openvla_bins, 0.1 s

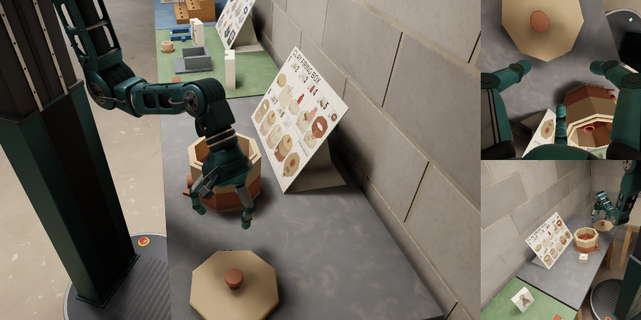R -25 99 773, 0 78 62, -61 -49 62, 98, tips 0 -57 152, 48 28 151, -51 30 154. Base. Camera 725, -1 -78 -62

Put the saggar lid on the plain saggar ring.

130 144 119 128 130 131 170 128 128 128 128 128 128 128 128 128 128 128 128
